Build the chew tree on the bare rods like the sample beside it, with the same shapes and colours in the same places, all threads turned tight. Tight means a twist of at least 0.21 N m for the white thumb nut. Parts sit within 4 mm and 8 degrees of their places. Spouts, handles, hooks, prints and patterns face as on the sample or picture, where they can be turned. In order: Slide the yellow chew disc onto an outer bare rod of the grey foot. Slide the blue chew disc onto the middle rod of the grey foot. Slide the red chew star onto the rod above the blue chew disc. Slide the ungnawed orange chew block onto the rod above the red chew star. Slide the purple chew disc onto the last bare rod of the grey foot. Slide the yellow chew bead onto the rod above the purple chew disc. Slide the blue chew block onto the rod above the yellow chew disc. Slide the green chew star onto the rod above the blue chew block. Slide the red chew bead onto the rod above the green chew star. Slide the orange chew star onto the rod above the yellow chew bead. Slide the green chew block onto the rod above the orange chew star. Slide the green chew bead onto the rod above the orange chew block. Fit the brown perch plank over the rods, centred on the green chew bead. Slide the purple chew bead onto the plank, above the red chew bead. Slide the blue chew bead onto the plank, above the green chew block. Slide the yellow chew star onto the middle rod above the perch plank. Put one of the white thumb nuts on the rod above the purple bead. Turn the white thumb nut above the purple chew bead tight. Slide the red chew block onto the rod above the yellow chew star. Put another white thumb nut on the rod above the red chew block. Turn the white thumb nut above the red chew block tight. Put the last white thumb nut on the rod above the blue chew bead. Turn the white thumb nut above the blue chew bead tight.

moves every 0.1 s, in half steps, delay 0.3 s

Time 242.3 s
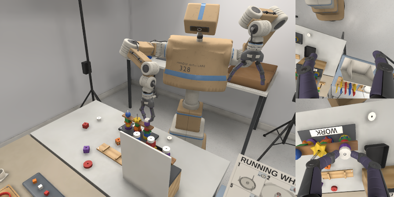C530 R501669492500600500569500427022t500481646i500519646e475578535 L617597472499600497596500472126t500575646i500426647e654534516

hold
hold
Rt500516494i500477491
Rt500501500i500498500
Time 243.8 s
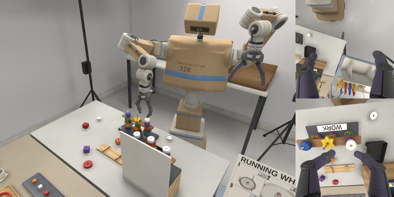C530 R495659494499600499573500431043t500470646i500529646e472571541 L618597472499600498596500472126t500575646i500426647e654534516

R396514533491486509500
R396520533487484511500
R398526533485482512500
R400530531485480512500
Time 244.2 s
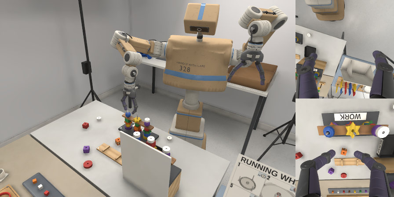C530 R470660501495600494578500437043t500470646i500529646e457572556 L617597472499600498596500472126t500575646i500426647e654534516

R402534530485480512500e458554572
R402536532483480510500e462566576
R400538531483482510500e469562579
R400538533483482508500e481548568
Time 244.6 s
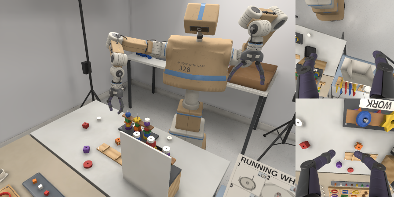C530 R448666508489598483585500448043t500470646i500529646e447580572 L617597472499600497596500472126t500575646i500426647e654534516

R402538530485484508500e488540553
R402542530487486507500
R404544528489490505500
R409548526491492505500
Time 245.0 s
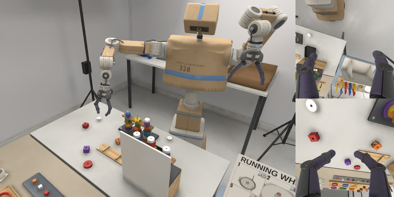C530 R430673513487595472591500458043t500470646i500530646e443589584 L617597472499600497596500472126t500575646i500426647e654534516

R417552523492492503500
R442552516494494503500
R467546510
R490526503
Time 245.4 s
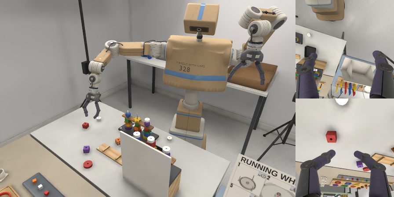C530 R408684519487592464594500466043t500470646i500530646e442596588 L617597472499600497596500472126t500575646i500426647e654534516

R500508500
hold
hold
hold
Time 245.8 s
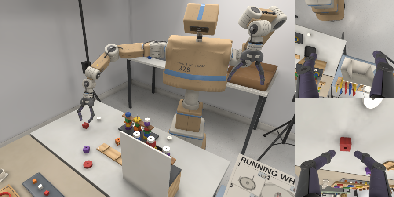C530 R400693521487591462595500467043t500470646i500530646e443600585 L617597472499600497596500472126t500575646i500426647e654534516

hold
R504496500
R506494499
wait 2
R502496502
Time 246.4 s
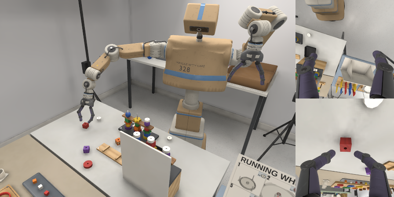C530 R401693521487591461595500467043t500470646i500530646e443600585 L617597472499600497596500472126t500575646i500426647e654534516

hold
R502502502
R502514500
R502524500
R502526500
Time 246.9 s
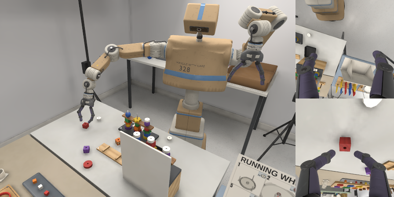C530 R401693521487591461595500467043t500470646i500530646e443600585 L617597472499600497596500472126t500575646i500426647e654534516

R504524502
R504520502
R504512502
hold
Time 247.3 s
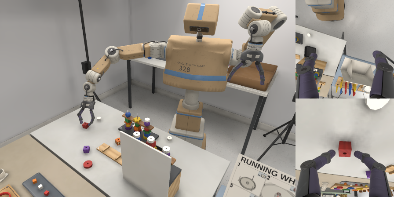C530 R401698520487591461595500467043t500470646i500530646e443602583 L617597472499600497596500472126t500575646i500426647e654534516

R502498500
hold
hold
Rt500511500i500489500
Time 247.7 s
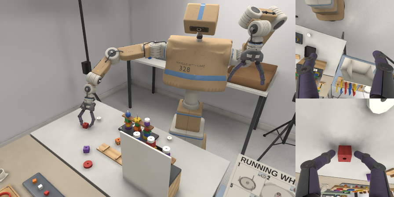C530 R401701521487591461595500467043t500470646i500530646e444604582 L617597472499600497596500472126t500575646i500426647e654534516

Rt500503499i500495499
Rt500503500i500497500
Rt500504500i500495500
Rt500504501i500496501
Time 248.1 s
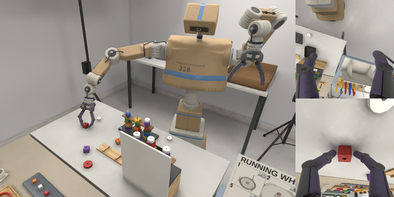C530 R401701520487591461595500467031t500476646i500524646e444605581 L617597472499600497596500472126t500575646i500426647e654534516

Rt500504500i500496500
Ri500496498
Rt500508497i500488495
Rt500513495i500480492
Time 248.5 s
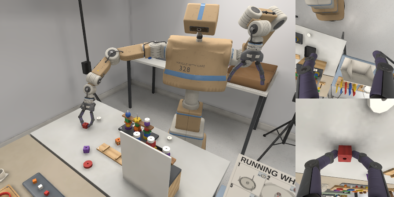C530 R401701520487591461595500467028t500478646i500522647e444605581 L617597472499600497596500472126t500575646i500426647e654534516

Rt500514495i500480493
R504480502t500514495i500480493
R506454503
R512426501
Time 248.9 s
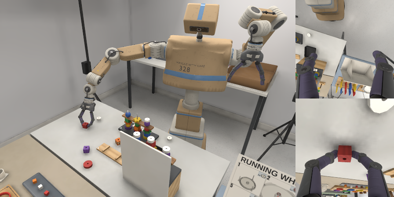C530 R401701520487591461595500467025t500479646i500520646e444605581 L617597472499600497596500472126t500575646i500426647e654534516

R522406498500502500500
R539400494500504500500
R557406490500506500500
R576418488500506498500
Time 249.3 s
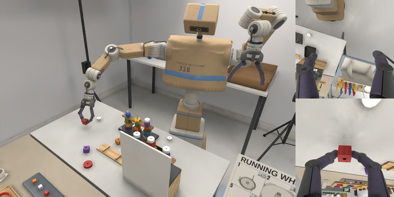C530 R403689520486591461594500467025t500479646i500520646e442598588 L617597472499600497596500472126t500575646i500426647e654534516

R592434486502508498500
R602448485502510498500
R604454483500512500500
R602456483500514498500
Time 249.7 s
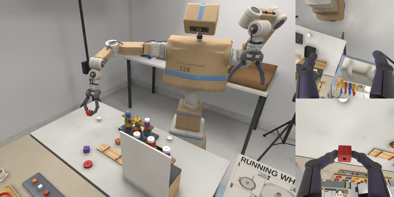C530 R416672518484591462593500462025t500479646i500520646e442594595 L617597472499600498596500472126t500575646i500426647e654534516

R602454483500514498500
R605452481500514498500e506468444
R603450481500514498500e511456433
R605452481502514498500e519442422
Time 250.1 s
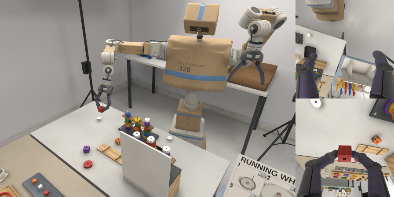C530 R437663514481591463589500454025t500479646i500520646e442591591 L617597472499600498596500472126t500575646i500426647e654534516

R609458482502514498500e529428415
R609468482502512500500e544418408
R610478484500508500500e561416406
R608490484500506500500e566434407
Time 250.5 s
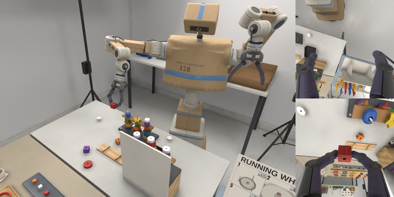C530 R454655510478591465585500447025t500479646i500520646e444584582 L617597472499600498596500472126t500575646i500426647e654534515

R608504484500506498500e573458403
R592520486
R561532491500502498500
R532530497500502498500
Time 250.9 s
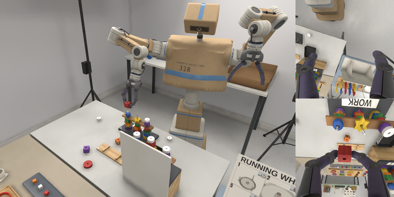C530 R476652506475591466581501442025t500479646i500520646e455568563 L617597472499600497596500472126t500575646i500426647e654534515

hold
R504502502
hold
hold
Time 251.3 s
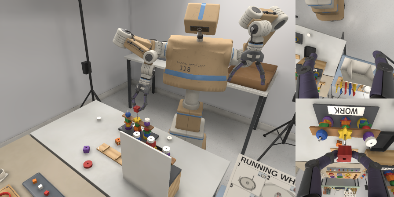C530 R487658504475591467580500440025t500479646i500520646e465567549 L618597472499600498596500472126t500575646i500426647e654534515

hold
hold
R498496504
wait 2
R502498502
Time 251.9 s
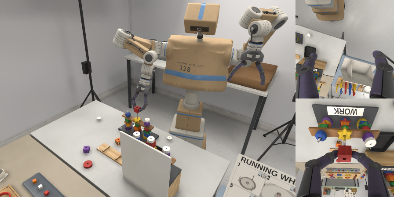C530 R487658504476591467580500440025t500479646i500520646e465568549 L618597472499600498596500472126t500575646i500426647e654534516

hold
R502500502
R502508502500498500500
R504520504500496500500
R502528504
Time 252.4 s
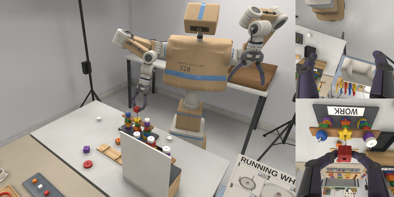C530 R487658504476591467580500440025t500479646i500520646e464568549 L617597472499600497596500472126t500575646i500426647e654534516

R502534504
R502540502
R502542502
R502534502
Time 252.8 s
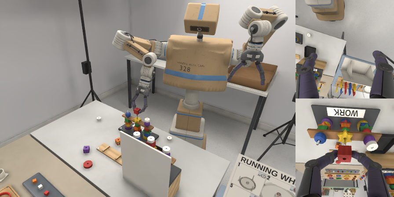C530 R487663504476591467581500441025t500479646i500520646e464572547 L617597472499600497596500472126t500575646i500426647e654534516

R502520502
R502508502
hold
hold
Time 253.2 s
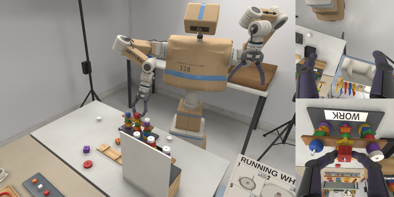C530 R487671504476591467581500441025t500479646i500520646e464577545 L617597472499600497596500472126t500575646i500426647e654534516

hold
Rt500507497i500490497
R502494502t500501500i500499500
Rt500498500i500502500
R502492502t500496500i500504500
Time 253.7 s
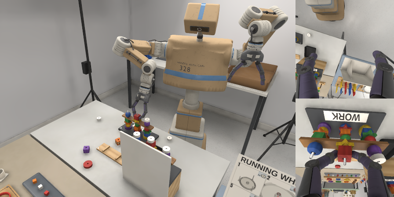C530 R487672504476591467581500441025t500479646i500520646e464578545 L617597472499600497596500472126t500575646i500426647e654534516

R500488502t500492500i500507500
R500480502i500507500
R502470502t500496500i500505500
R504460502502498500500i500502500
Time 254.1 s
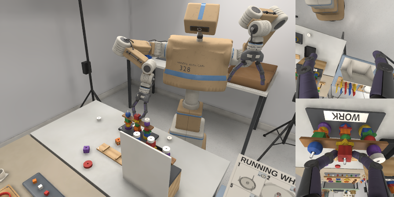C530 R487671504476591467581500441031t500476646i500523646e464577545 L617597472499600498596500472126t500575646i500426647e654534516

R516448500502492500500e507462511
R530442497502484498500e515456510
R549452493504474498500
R561468491506466497500
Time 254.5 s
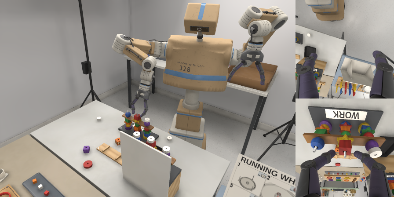C530 R487666504476591467581500442042t500470646i500529646e464574546 L617597472499600498596500472126t500575646i500426647e654534516

R561486491508462497500
R553498492508460497500
R545506493508460497500
R539508492506462499500
